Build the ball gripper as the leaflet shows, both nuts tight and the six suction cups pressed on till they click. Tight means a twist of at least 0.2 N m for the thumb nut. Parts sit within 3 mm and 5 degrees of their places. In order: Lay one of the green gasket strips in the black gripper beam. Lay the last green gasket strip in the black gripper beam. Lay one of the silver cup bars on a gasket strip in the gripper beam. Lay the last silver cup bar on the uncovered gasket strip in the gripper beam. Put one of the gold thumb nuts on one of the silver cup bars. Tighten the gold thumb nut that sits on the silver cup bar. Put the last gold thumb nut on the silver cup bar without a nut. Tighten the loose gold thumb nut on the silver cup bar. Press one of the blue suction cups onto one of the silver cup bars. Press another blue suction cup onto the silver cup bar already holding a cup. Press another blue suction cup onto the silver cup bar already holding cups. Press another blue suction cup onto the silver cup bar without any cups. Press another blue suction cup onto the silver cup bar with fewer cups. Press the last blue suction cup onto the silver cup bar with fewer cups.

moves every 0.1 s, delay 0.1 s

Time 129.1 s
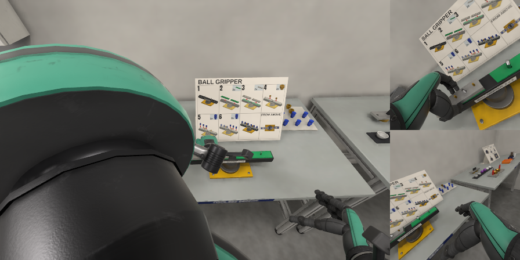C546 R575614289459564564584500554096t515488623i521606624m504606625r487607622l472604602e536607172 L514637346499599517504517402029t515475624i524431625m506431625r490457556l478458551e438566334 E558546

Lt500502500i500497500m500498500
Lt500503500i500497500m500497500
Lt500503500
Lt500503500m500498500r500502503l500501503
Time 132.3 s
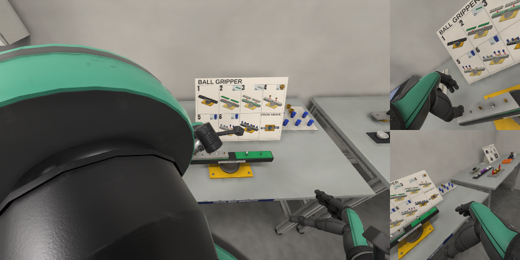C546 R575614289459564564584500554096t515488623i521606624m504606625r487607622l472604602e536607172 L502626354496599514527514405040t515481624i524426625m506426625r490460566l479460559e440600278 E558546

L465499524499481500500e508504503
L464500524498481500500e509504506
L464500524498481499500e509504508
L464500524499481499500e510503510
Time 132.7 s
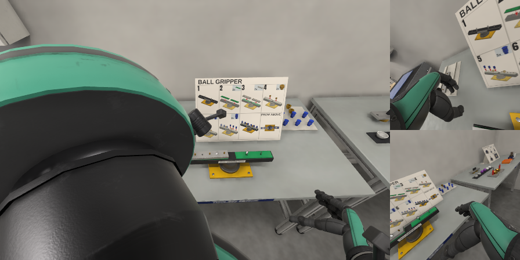C546 R575614289459564564584500554096t515488623i521606624m504606625r487607622l472604602e536607172 L488626364494599510551512415040t515481624i524426625m506426625r490460566l479460559e443602280 E558546

L465499524499481499500e510503513
L465499524499481499500
L465499524499481499500
L464500524499481500500e516503517
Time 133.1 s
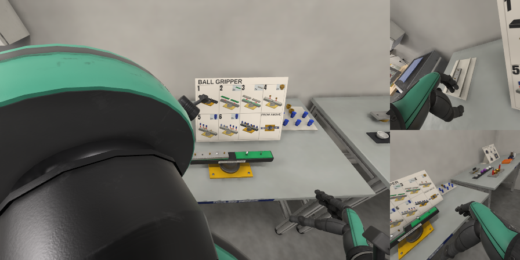C546 R575614289459564564584500554096t515488623i521606624m504606625r487607622l472604602e536607172 L474626373494600506572509431040t515481624i524426625m506426625r490460566l479460559e447603284 E558546

L464500524499481500500
L465501524499481499500
L465504523499481499500
L466508523499481499500
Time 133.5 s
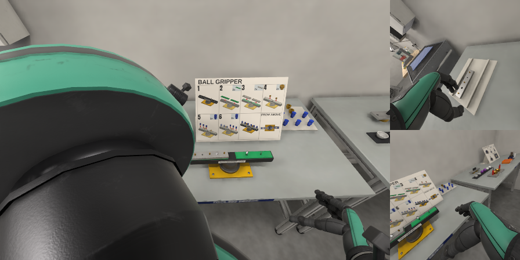C546 R575614289459564564584500554096t515488623i521606624m504606625r487607622l472604602e536607172 L459626383494600503588506452040t515481624i524426625m506426625r490460566l479460559e452604292 E558546

L467512522500481499500
L469517521500481499500
L472524519500482499500
L476528516500482499500e506493522
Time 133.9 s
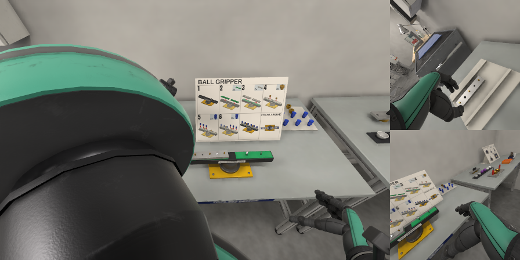C546 R575614289459564564584500554096t515488623i521606624m504606625r487607622l472604602e536607172 L446632392496600500597504477040t515481624i524426625m506426625r490460566l479460559e456602302 E558546

L482529512501484499500
L488527508501486499500
L494523505501489499500
L497519502500491499500
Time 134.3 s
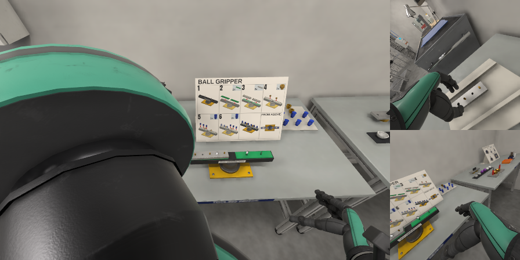C546 R575614289459564564584500554096t515488623i521606624m504606625r487607622l472604602e536607172 L439643396498600500600502498040t515481624i524426625m506426625r490460566l479460559e459599309 E558546

L499511501500495500500
hold
hold
hold
hold
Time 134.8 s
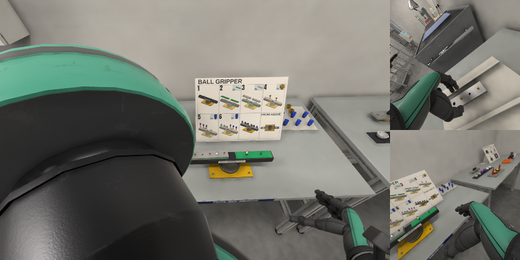C546 R575614289459564564584500554096t515488623i521606624m504606625r487607622l472604602e536607172 L439647397498600500600502505040t515481624i524426625m506426625r490460566l479460559e461598312 E558546

L500508500
L500515500501500499500
L500518500
L500514500
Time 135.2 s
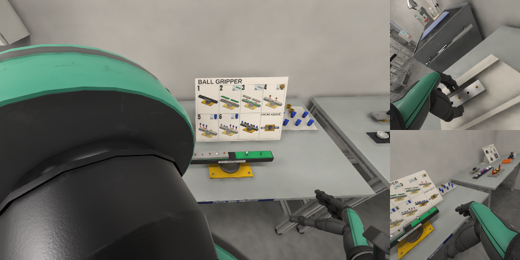C546 R575614289459564564584500554096t515488623i521606624m504606625r487607622l472604602e536607172 L438651397499600500600501505040t515481624i524426625m506426625r490460566l479460559e462598312 E558546

L500508500
L500504499
Lm500497501
hold
Lm500496501
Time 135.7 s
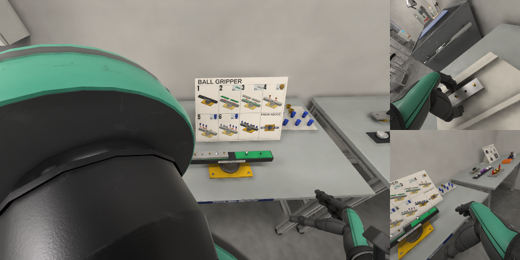C546 R575614289459564564584500554096t515488623i521606624m504606625r487607622l472604602e536607172 L438653397499600501600501505038t515481624i524426625m506428624r490460566l479460559e462598312 E558546

L500502500t500495500i500505500m500498501
L501502500
Lt500495500i500505500
L502502500t500496500i500500499
Lt500496500i500499500
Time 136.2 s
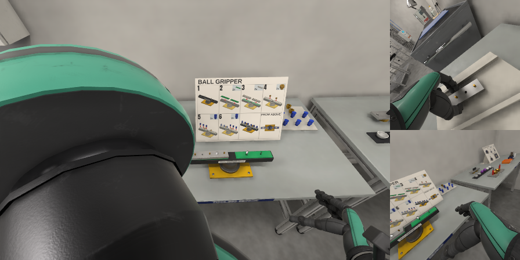C546 R575614289459564564584500554096t515488623i521606624m504606625r487607622l472604602e536607172 L439653397499600501600501505031t515476624i524430626m506428625r490460566l479460559e462598312 E558546

L501502499t500496500
L500502499500501500500t500499500m500499500
Lt500496499i499503499m500502500
Lt501492498i499505499m500504499r500500497l500500498
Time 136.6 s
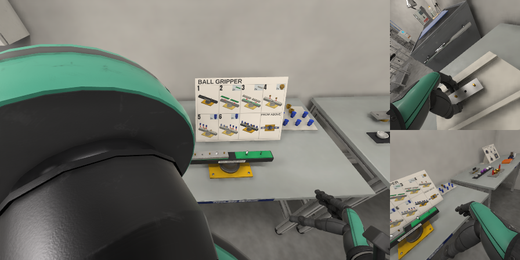C546 R575614289459564564584500554096t515488623i521606624m504606625r487607622l472604602e536607172 L439653397498600501600501504030t515473625i524428626m506428625r490460566l479460559e462599312 E558546

Lt501489497i499506499m500505499
L500501500r500500497l501500497
Li500506499r500500497
Ll501499498
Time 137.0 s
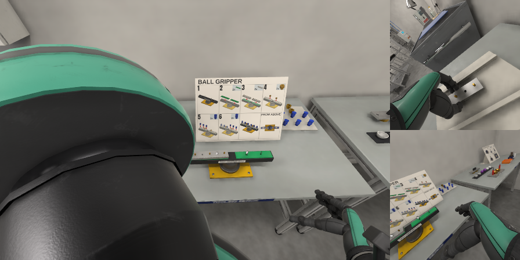C546 R575614289459564564584500554096t515488623i521606624m504606625r487607622l472604602e536607172 L439654397499600501600501504028t515472624i523430625m507429624r490460563l479460557e462599312 E558546

L500499500r500500497l500500498
L500489500l500500498
L500477500500501499500r500499497l500500498
L501469499500507499500
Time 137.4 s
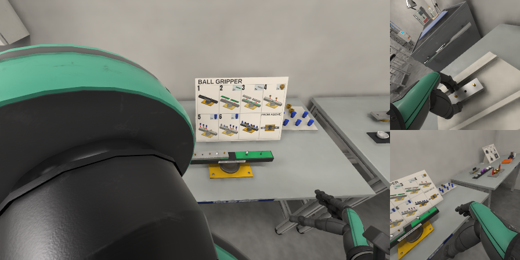C546 R575614289459564564584500554096t515488623i521606624m504606625r487607622l472604602e536607172 L439651397499600501600501504028t515472624i524430625m507429625r490460559l479460554e462599311 E558546

L502469497500513500500r500499498l500499498
L505470494500517500500
L509471492500519500500e484504482
L513472489500519500500r500499499l500499499
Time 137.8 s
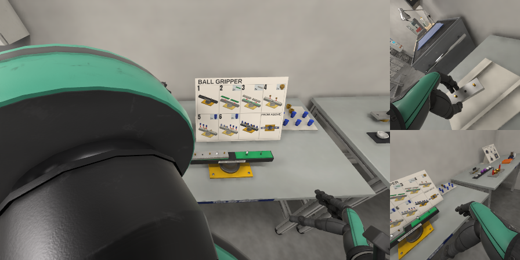C546 R575614289459564564584500554096t515488623i521606624m504606625r487607622l472604602e536607172 L441639395499600501599501486028t515472624i524430625m507429625r490459557l478459552e459600307 E558546

L517475487500520500500
L521477484500519499500
L525480481500519499500
L529482479500519500500
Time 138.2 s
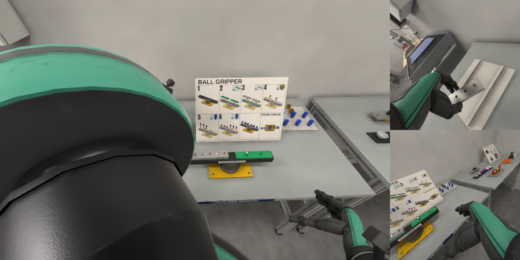C546 R575614289459564564584500554096t515488623i521606624m504606625r487607622l472604602e536607172 L449630390500600501591501459028t515472624i524430625m507429625r490458556l478458551e454602298 E558546

L533486477500520500500e491503478
L537491476500519500500e492502478
L540495475500519500500e494502479
L544497474500519500500e489498484
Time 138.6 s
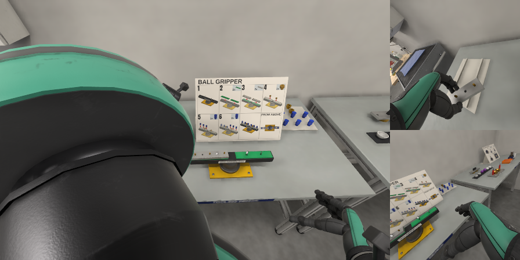C546 R575614289459564564584500554096t515488623i521606624m504606625r487607622l472604602e536607172 L462625380500600501577501436028t515472624i524430625m507429625r490458556l478458551e450604289 E558546

L547498473499519499500e484496490
L549498474499518499500e489496494
L550499475499517499500e498500496
L552499476500516499500e505502499
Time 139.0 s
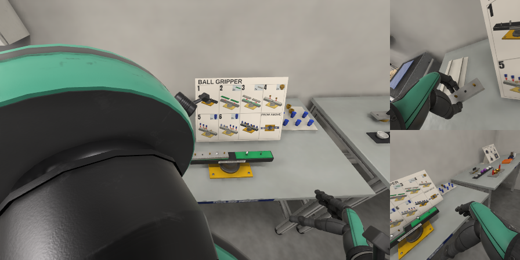C546 R575614289459564564584500554096t515488623i521606624m504606625r487607622l472604602e536607172 L481625369500600501558501419028t515472624i524430625m507429625r490458556l478458551e446603284 E558546

L552499477500515500500e508503502
L553499479500514500500e512504506
L553499481500513499500e516504509
L554499482500512499500
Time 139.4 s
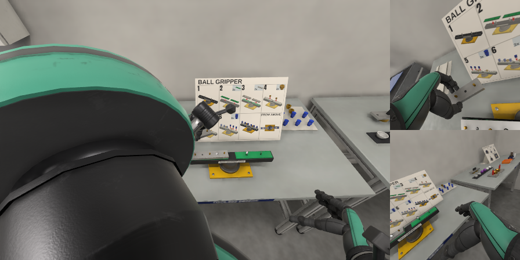C546 R575614289459564564584500554096t515488623i521606624m504606625r487607622l472604602e536607172 L502625360500600501540501409028t515472624i524430625m507429625r490458556l478458551e449604285 E558546

L554498483499512499500
L555498484499511500500
L555499486500511500500
L555499487500510499500
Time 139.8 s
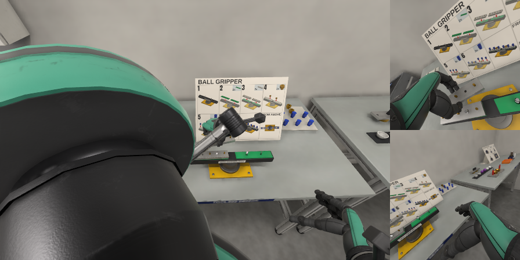C546 R575614289459564564584500554096t515488623i521606624m504606625r487607622l472604602e536607172 L524624353500600501526501403028t515472624i524430625m507429625r490458556l478458551e458606289 E558546

L554499488500510499500
L551498490500509499500
L547499492500508499500e530497511
L540500494500506499500e522494518
